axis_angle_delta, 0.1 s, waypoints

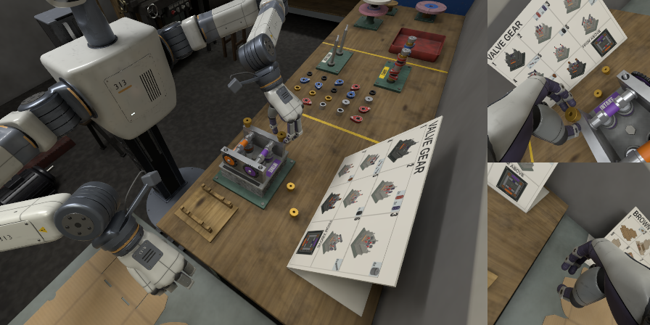R 563 -284 136, 0 0 -100, 100 5 0, 24, tips 15 27 124, 23 66 126, 7 67 125, -9 40 66, -21 39 59. L 550 144 165, 0 -1 -100, -99 11 0, 28, tips 15 -25 125, 24 -68 125, 6 -68 125, -10 -40 64, -22 -40 58. Camera 765 -271 657, -40 44 -80, 80 60 -6

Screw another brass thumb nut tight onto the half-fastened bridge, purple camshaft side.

right position: 0.0 0.0 -0.1; rotation: -0.57 -0.81 -0.14 0.2; gripper: 2.4; thumb: 0.0 0.0 0.0; index: 0.0 0.0 0.0; middle: 0.0 0.0 0.0; little: 0.0 0.0 -0.1
left position: 0.1 -0.1 0.0; rotation: 0.01 0.00 1.00 39.0; gripper: 2.8; thumb: 0.0 -0.1 0.0; index: 0.0 0.0 0.0; middle: 0.0 0.1 0.0; ring: 0.0 0.0 0.1; little: 0.1 0.0 0.1
